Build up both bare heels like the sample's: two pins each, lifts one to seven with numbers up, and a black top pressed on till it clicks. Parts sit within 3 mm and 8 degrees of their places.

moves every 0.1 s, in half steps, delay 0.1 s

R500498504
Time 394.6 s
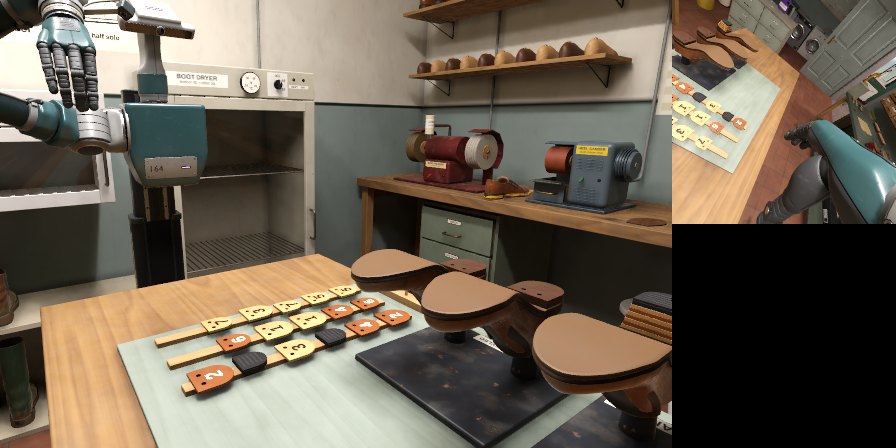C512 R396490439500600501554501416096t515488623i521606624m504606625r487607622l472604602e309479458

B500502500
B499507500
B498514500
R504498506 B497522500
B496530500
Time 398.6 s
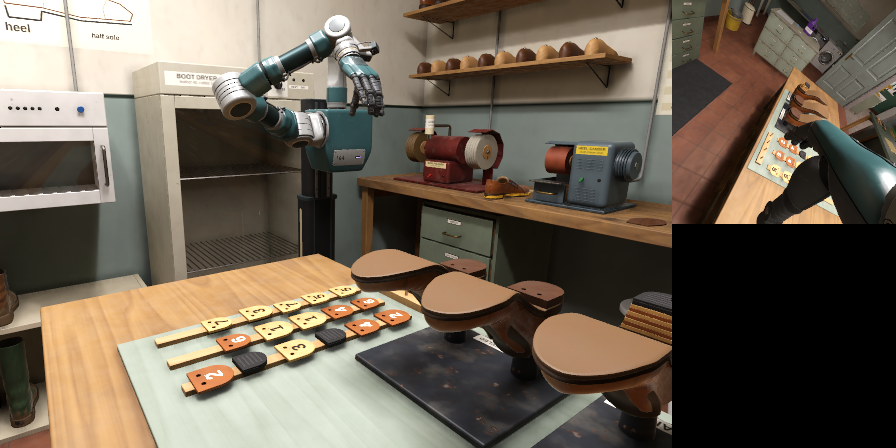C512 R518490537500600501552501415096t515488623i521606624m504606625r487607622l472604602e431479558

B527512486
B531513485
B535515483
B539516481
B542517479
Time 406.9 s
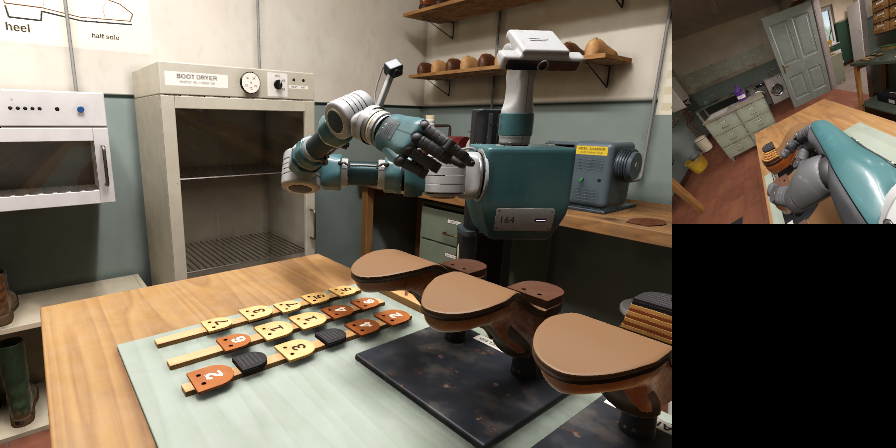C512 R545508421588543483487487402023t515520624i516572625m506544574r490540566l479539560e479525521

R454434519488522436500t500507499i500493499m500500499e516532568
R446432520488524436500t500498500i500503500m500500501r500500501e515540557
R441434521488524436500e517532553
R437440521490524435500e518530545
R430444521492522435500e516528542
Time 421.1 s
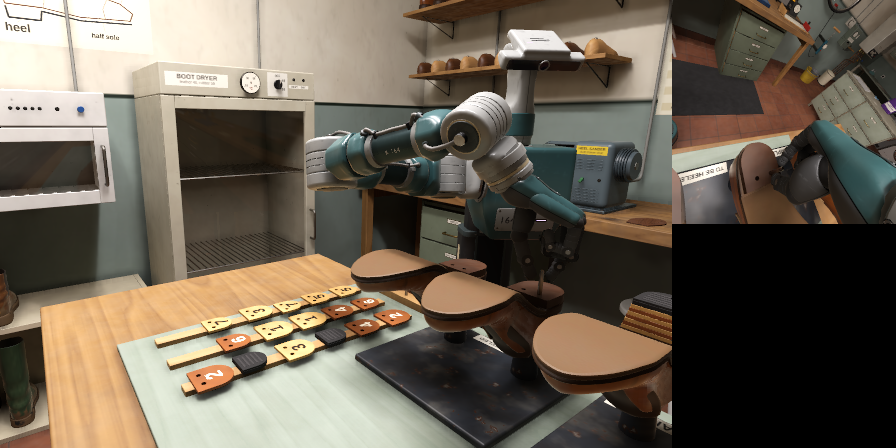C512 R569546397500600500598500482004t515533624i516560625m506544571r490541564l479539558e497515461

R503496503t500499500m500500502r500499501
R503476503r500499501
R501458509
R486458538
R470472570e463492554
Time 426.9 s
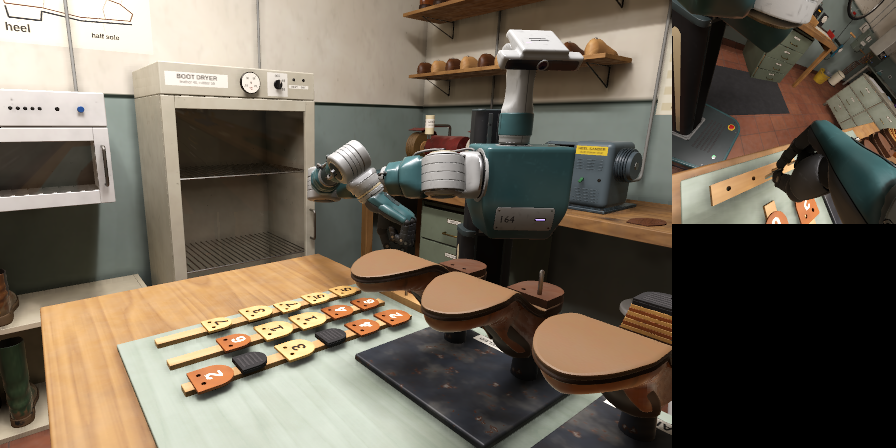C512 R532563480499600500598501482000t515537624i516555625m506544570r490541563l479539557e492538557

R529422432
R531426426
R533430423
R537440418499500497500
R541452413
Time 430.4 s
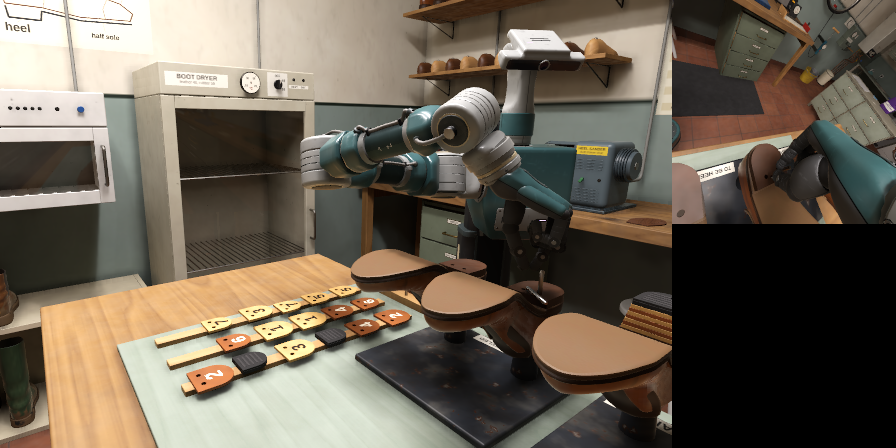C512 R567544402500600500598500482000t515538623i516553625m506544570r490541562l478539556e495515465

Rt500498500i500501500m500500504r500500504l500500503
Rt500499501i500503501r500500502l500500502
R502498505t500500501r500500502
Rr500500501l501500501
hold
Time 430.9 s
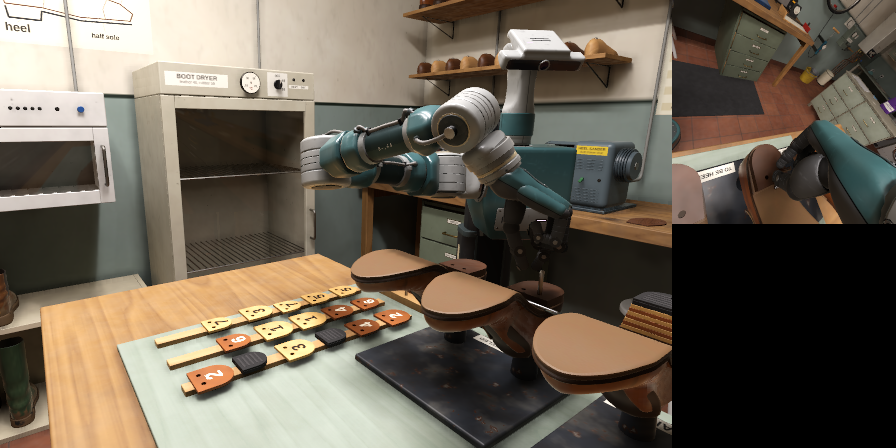C512 R567544402500600500598500482000t515537624i516556626m506544574r490541565l478539558e495515465

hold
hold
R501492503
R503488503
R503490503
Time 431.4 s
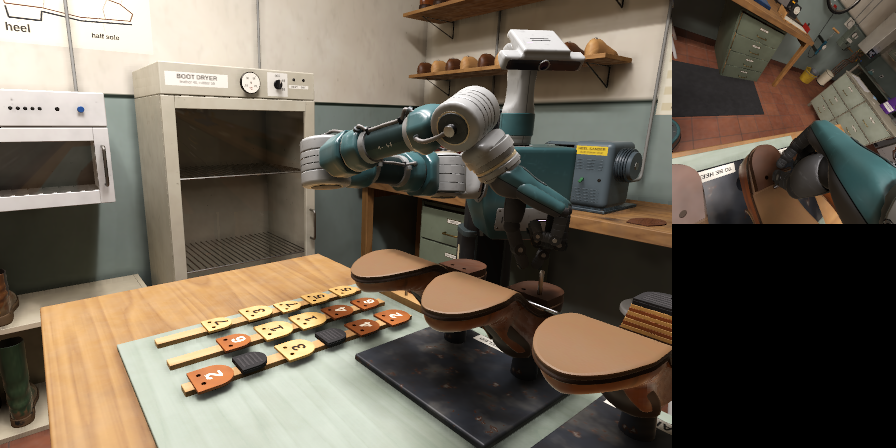C512 R567543402500600500598500482000t515538624i516556626m506544574r490541566l479539559e495515465

hold
hold
R503484497500496500500t500496500i499504500
R505472491502490501500t500493500i499506500
R508476484504480500500
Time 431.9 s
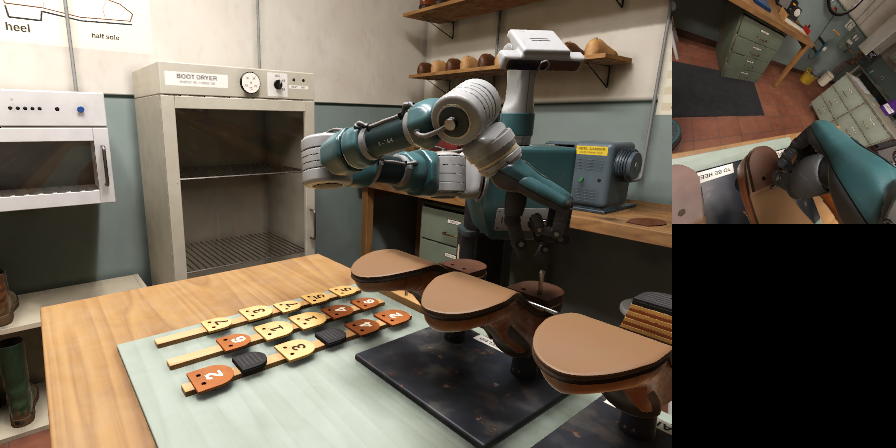C512 R567540401500600500599500484000t515536624i516558626m506544574r490541566l479539559e495514464

R508488477504470500500
R508496477504466500500
R508498479506466502500
R509500482506466502500
R509500482506466502500
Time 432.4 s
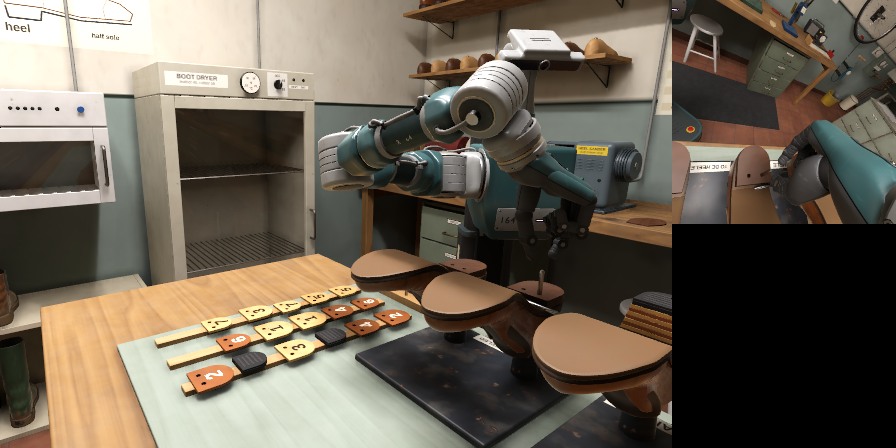C512 R569538396500600505599500511006t515531624i516562626m506544574r490541566l479539559e504513454

R507500481506468502500e549492459
R508498479506468502500e552490462
R510500480503466503500e557492461
R510506480503466503500
R508514484505466504500
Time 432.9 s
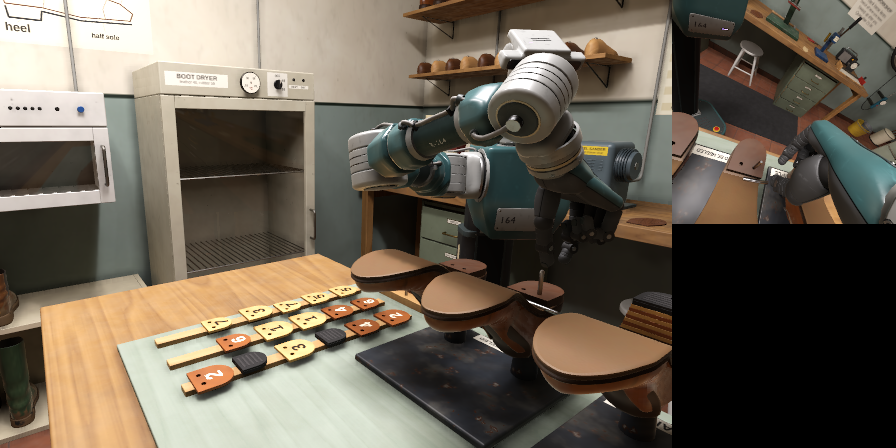C512 R570538390496600509591500541007t515531624i516562626m506544574r490541566l479539559e517511443

R506524489505470504500
R504538495503480503500
R499544502
R499542504
R500530504
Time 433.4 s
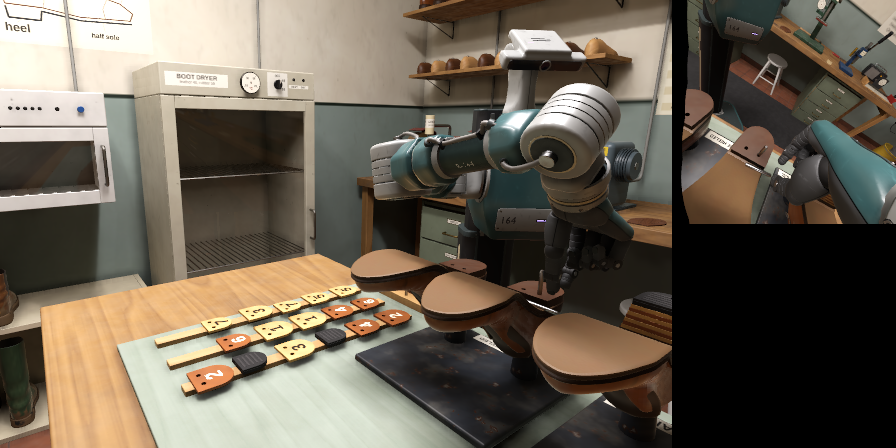C512 R571547388493599511582500557007t515531624i516562626m506544574r490541566l479539559e526515437

R503516503
hold
hold
R501506503
R500516504e494502504
R500518504
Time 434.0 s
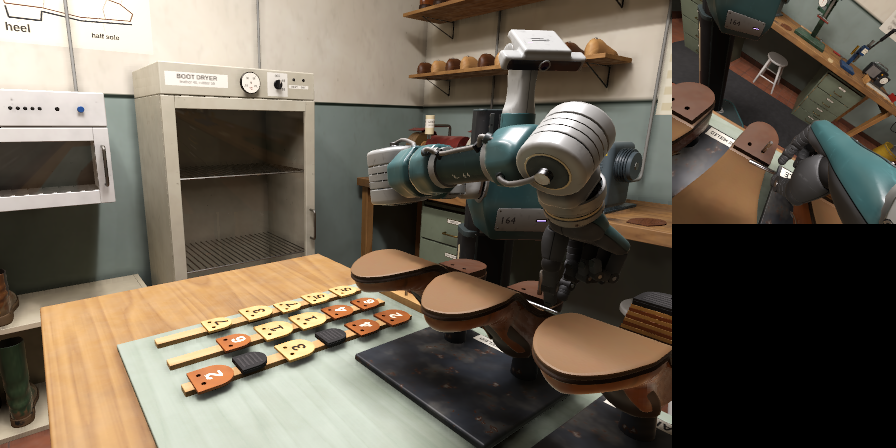C512 R571551388493599511582500557007t515531624i516562626m506544574r490541566l479539559e525517438

R500514504
R501512503
R501508503
hold
hold
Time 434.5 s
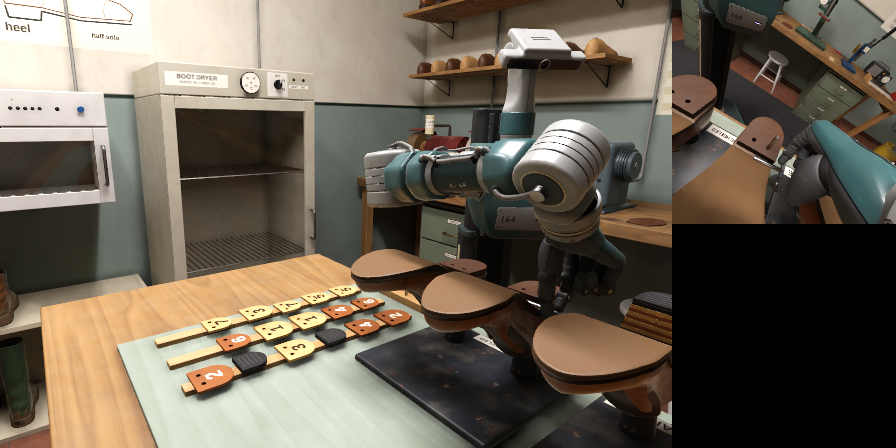C512 R570555388493599511582500557007t515531624i516562626m506544574r490541566l479539559e524518438

hold
R504500501t500505500i501494500
R504502501
Rt500505500
Rt500503499i500495498m500500499
Rt500502500i500499500m499500500
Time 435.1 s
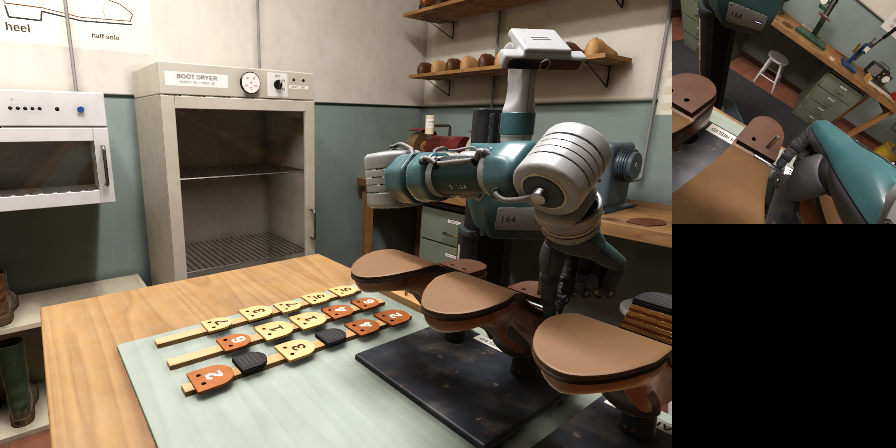C512 R570555388493599511582500557000t515536624i516556626m506544574r490541566l479539559e524518438

hold
Rt500501500i500499500
Rt500503499i500496498m501500498r500500499l500500499
Rt500502499m501500497r500500498l500500498
Rt500503499i500497499r500500497
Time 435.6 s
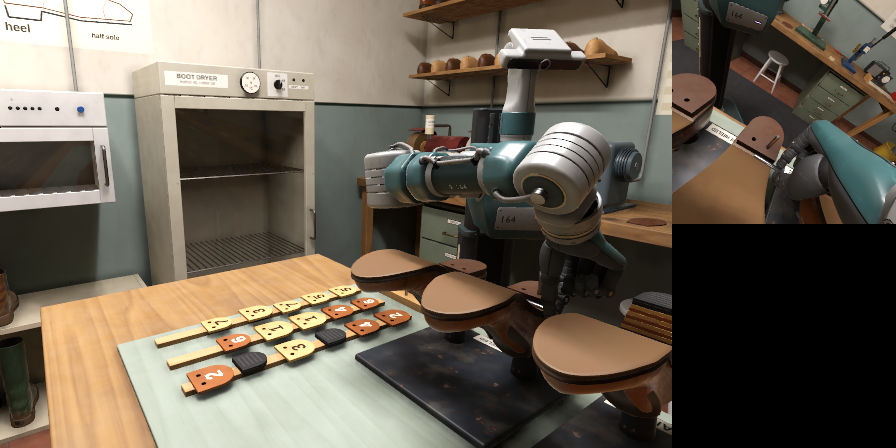C512 R570555388493599511582500557000t515537624i516555625m506544573r490541565l479539559e524518438

Rt500504499i500497500m500500498
Rt500505499i500496500m500500498l500501499
Ri501495499m500500498r500501498l500501498
R501496503t500503499i501495498
R501492503t500502499i500496498
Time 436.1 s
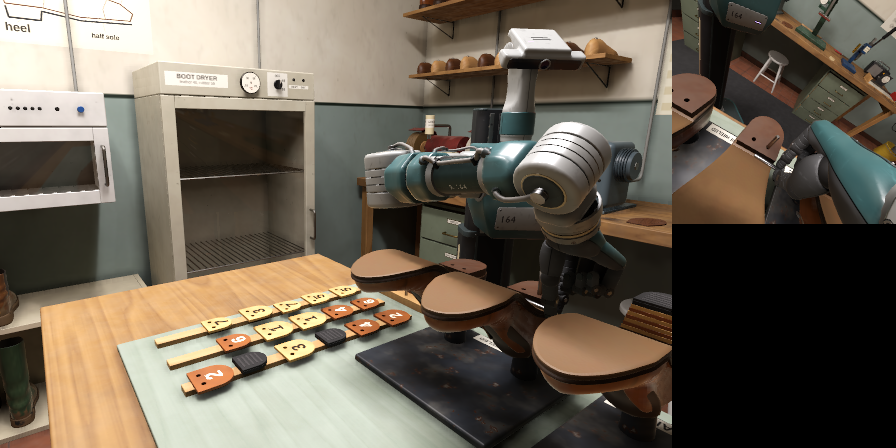C512 R570555388493599511582500557000t515538624i516555626m506544570r490541562l479540556e524518438

R501486503i500498499r500500501l500500501
R501480503t500502500m500500501l500499501
R501466503
R500450504m500500502r500499501l500499501
R495432513
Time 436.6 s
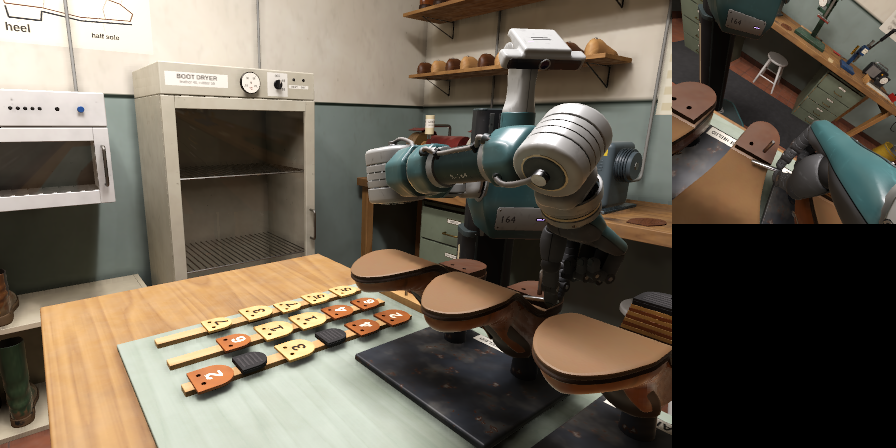C512 R570549388493599511582500557000t515538624i516554625m506544570r491541563l478539557e524517438

R485428529t500499500i500503500m500500504r500499503l500500502e483466517
R467452554
R451482576
R447498587l501500501
R452500591
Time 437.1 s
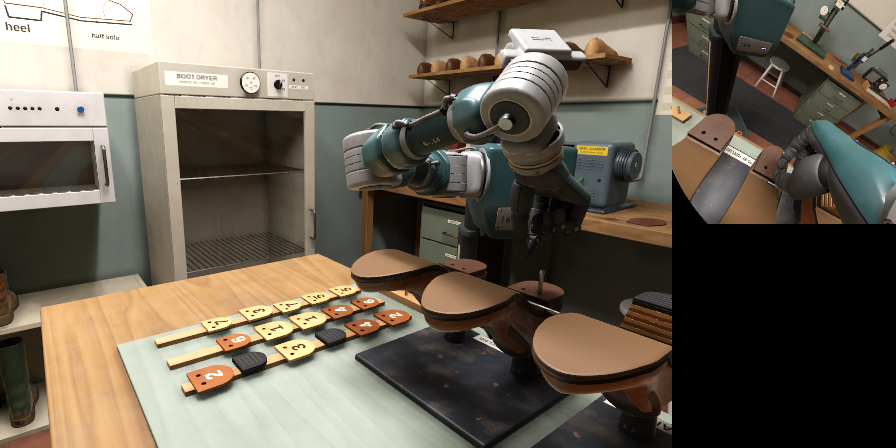C512 R562538400493599510582500557000t515538624i516556625m506544574r491540566l478539559e515512445

R463500595e428508567
R472500598
R482502594
R487506581
R495516554
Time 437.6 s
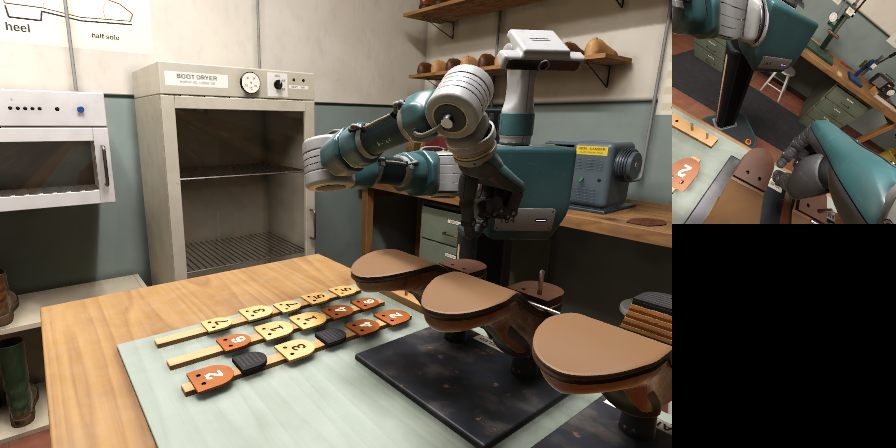C512 R553538425493599510582500557000t515538624i516556625m506544574r491540566l479539559e496515463

R498526529
R500520511500500500500
hold
hold
hold
R513488483t500494500i499506500
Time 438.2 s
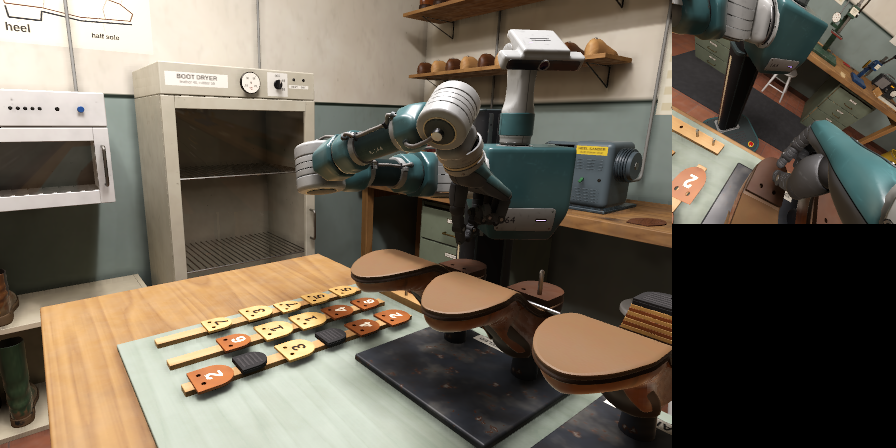C512 R552542430493599510582500557000t515538624i516556625m506544574r491540566l479539559e492517468

R522478459e526482465
R534480431
R542488415
R545496406
R545498406
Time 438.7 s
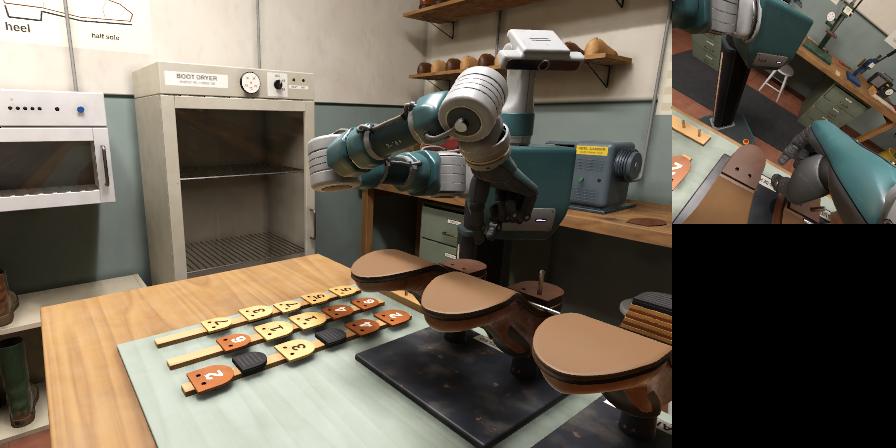C512 R558538417493599511582500557006t515532624i516562625m507544575r491540566l479539559e501514457

R545498406e581484436
R544500410
R537510422
R529528438
R515546465
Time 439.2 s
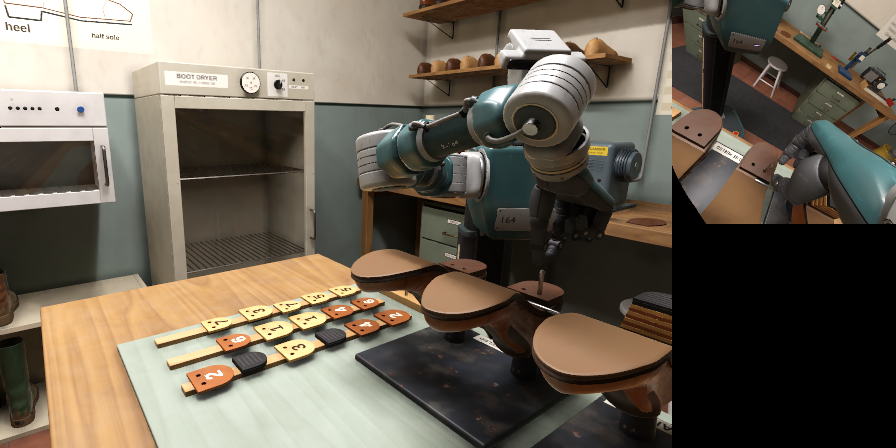C512 R569539392493599511582499557006t515532624i516562625m507544575r491540566l479539559e523511440

R505556491
R500556504
R500546504e490518505
R501534503
R503524503
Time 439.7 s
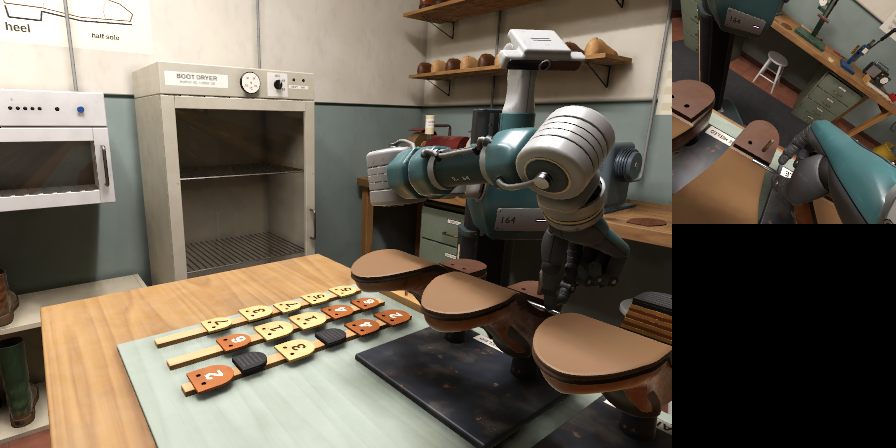C512 R571552388493599511582500557006t515532624i516562625m507544575r491540566l479539559e525517438

R503514503
R501504503
hold
hold
Rt500503500i500498500
Rt500505500i500496500
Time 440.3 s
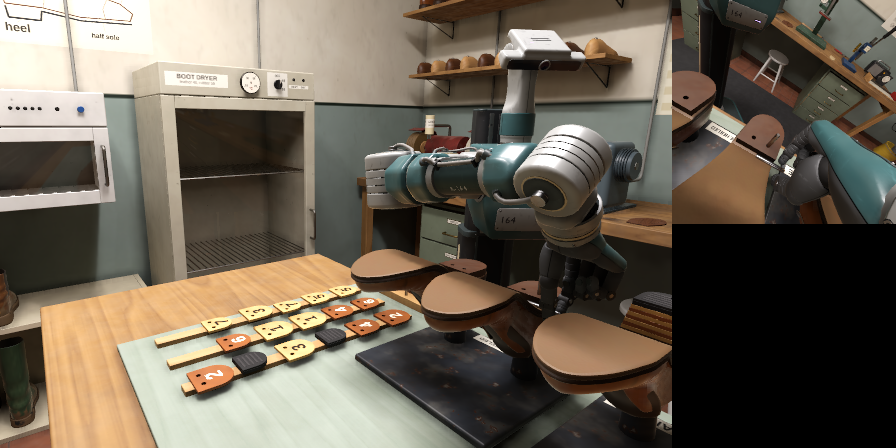C512 R571556388493599511582500557006t515532624i516562625m507544575r491540566l479539559e524519438

R503498503t500505500
Ri500496500
Rt500503499i500497499m500500499
Rt500501500i500499500m499500500
Rt500502499i500498499
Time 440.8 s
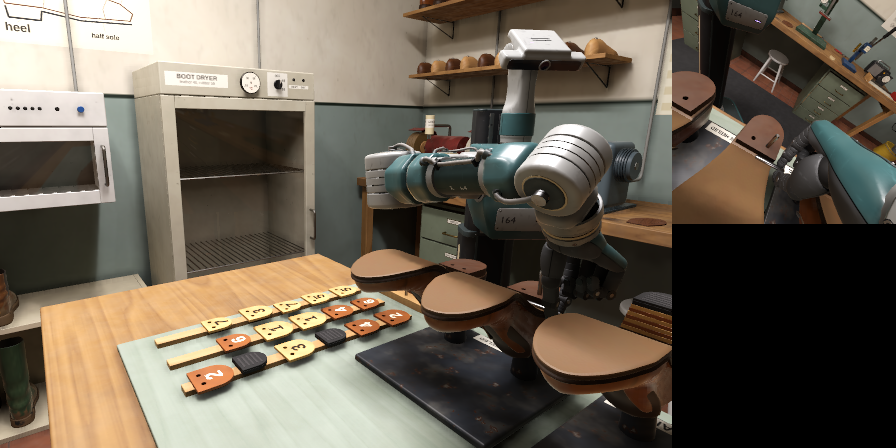C512 R571556388493599510582500557000t515537624i516557625m506544574r491540566l479539559e524519438

Rt500503499i500497499m500500498r499501498l500500498
Rm500500497r500500497
Rr500500497l500500497
Rm500500497r500500497
Rm500500497l500501498
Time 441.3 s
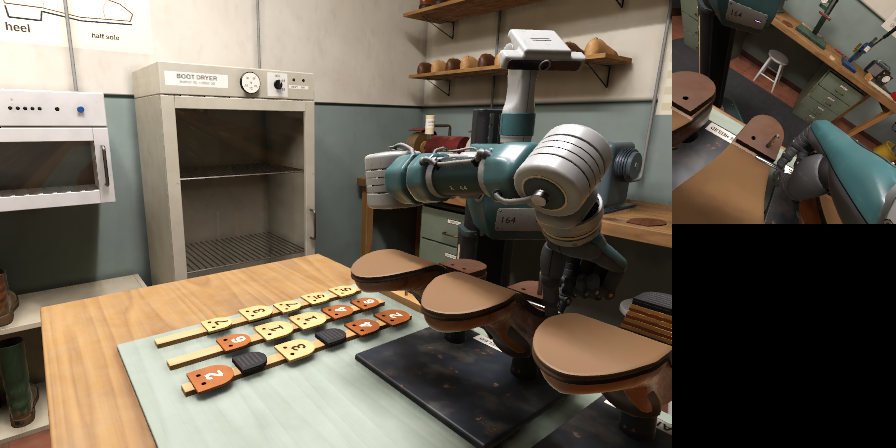C512 R571556388493599510582500557000t515538624i516556625m506544572r490540563l479539557e524519438

Rr500501498
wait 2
R501496503
R501494503
R501490503
R501486503
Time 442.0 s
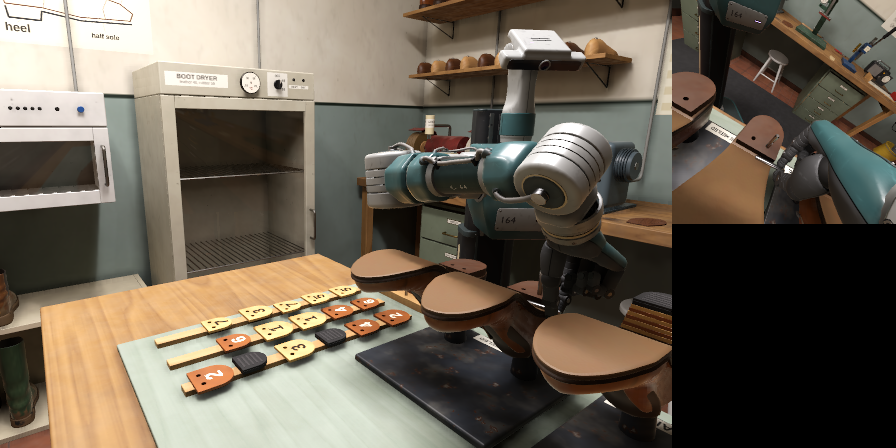C512 R571555388493599510582500557000t515538624i516556625m506544569r490541561l479540555e524519438

R500484504
R500482506
hold
R501494503
hold
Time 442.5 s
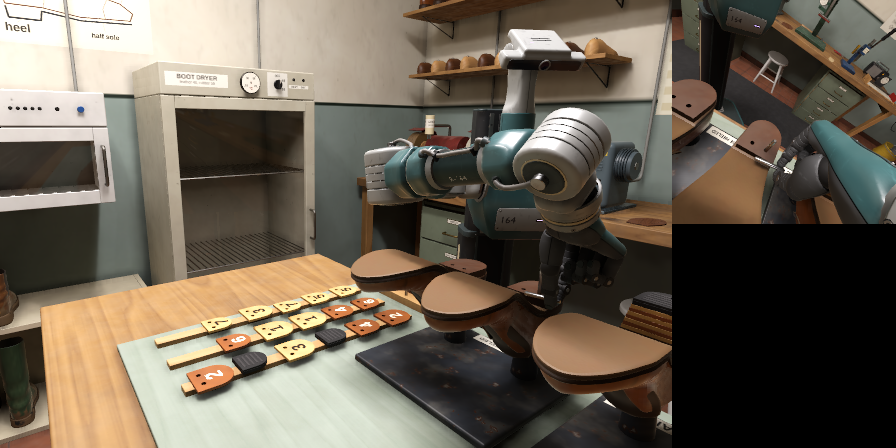C512 R570552388493599510582500557000t515538624i516556625m506544569r490541561l479540555e524517438

hold
R501486503
R501470503
R501452503
R499444508
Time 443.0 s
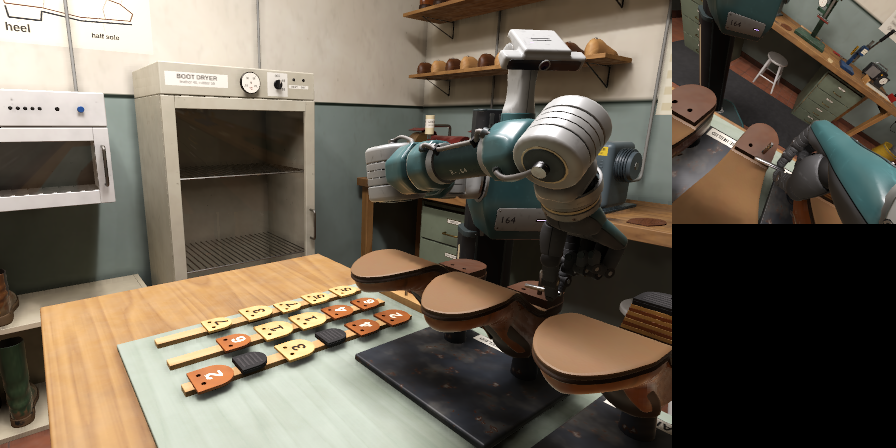C512 R570548388493599510582500557000t515538624i516556625m506544569r490541561l479540555e525516438

R486448527e482474515
R470458546
R457478563
R457494571
R460500575
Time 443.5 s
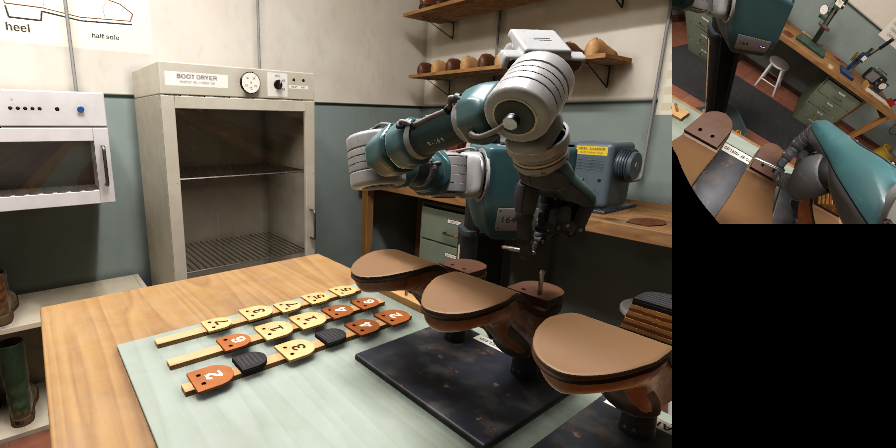C512 R563538398493599510582500557000t515538624i516556625m506544569r490541561l479540555e517511444

R463500576e434510557
R468500580e441504557
R476500583
R483502581
R487504576
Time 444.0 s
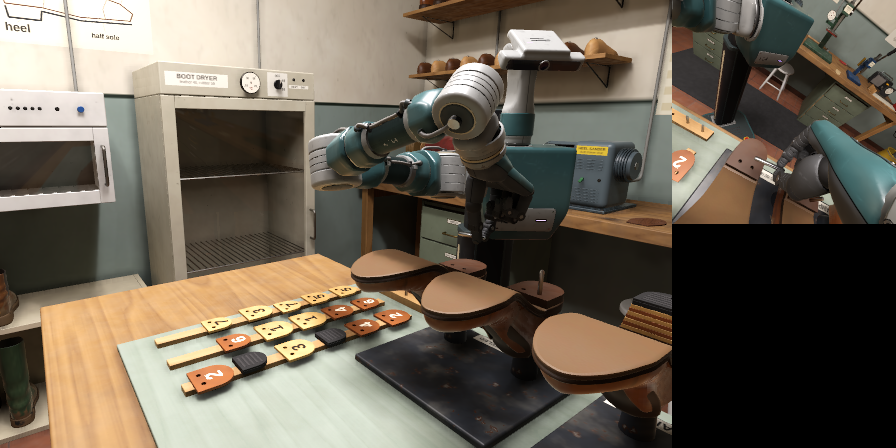C512 R554538419493599510582500557000t515538624i516556625m506544569r490541561l479540555e499514459

R490516560
R495528543
R498532523
R501528509
R501516503
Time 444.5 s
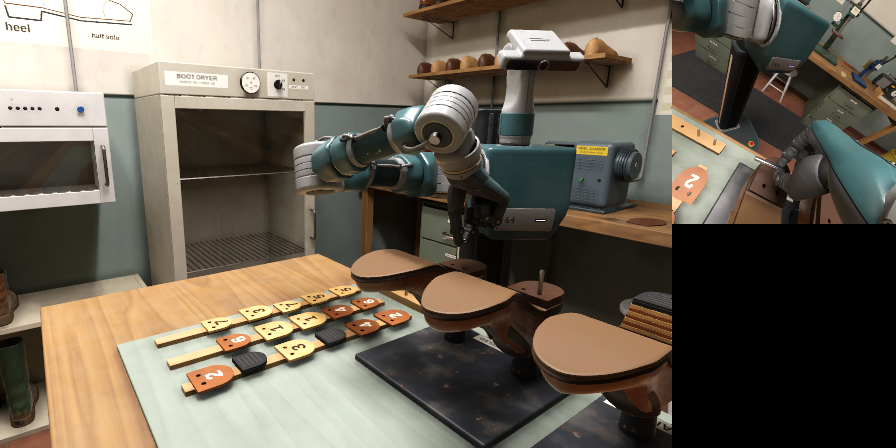C512 R552544431493599510582500557000t515538624i516556625m506544569r490541561l479540555e491518469

hold
hold
hold
R502508501495506496500
R500516500488512493500
R499520504488512493500
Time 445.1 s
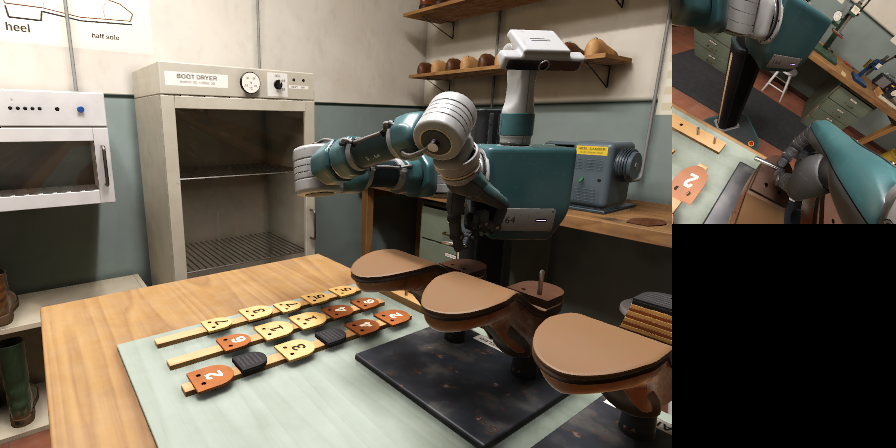C512 R552546430494599509583500556000t515538624i516556625m506544569r490541561l479540555e490519471

R500516504489508494500
R502514501493506495500
R502510501
R501508503e498496506
R503504503t501503499m500500499
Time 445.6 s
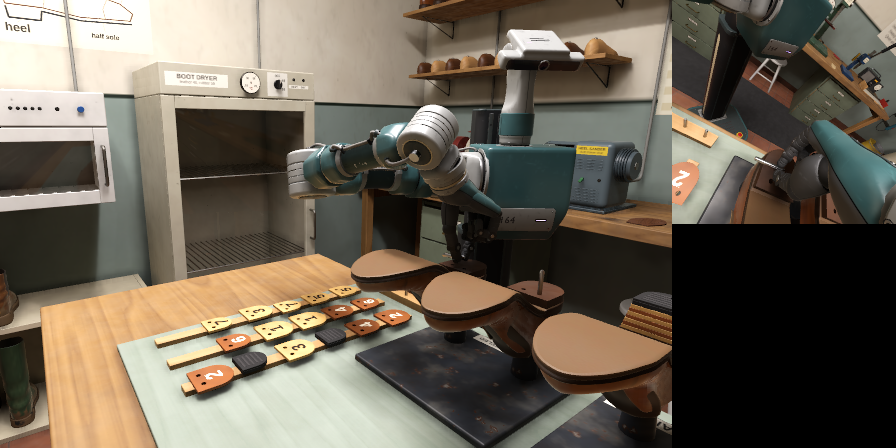C512 R551550430499600502587500549000t515538624i516556625m506544569r490541561l479540555e487522476

hold
hold
hold
Rt500501500i500499500
Rt499500500i500499500
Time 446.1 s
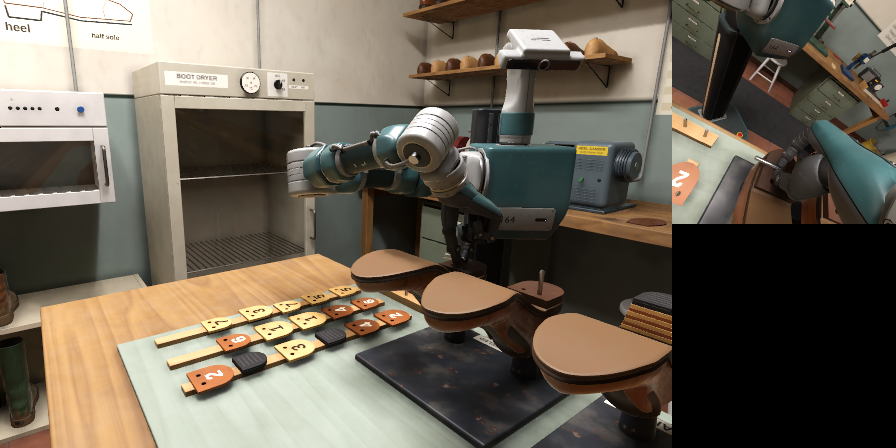C512 R551551430499600502587500549000t515538624i516556625m506544568r490541561l479540555e487521477

Rt500499500i500501500
Rt500498500i500502500
Rt500498500i499503500
Rt500498500
Ri499503500
